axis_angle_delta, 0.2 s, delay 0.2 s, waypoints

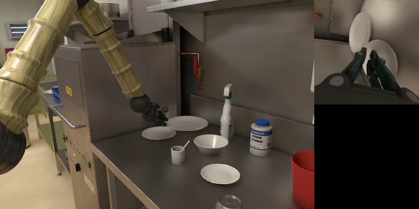R 766 -533 1006, 75 -27 -60, -56 21 -80, 12. Camera -425 -712 1425, 95 16 -27, 15 -99 -4

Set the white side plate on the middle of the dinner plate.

position: -4.5 6.9 -2.1; rotation: -0.10 -0.06 -0.99 6.5; gripper: 1.9
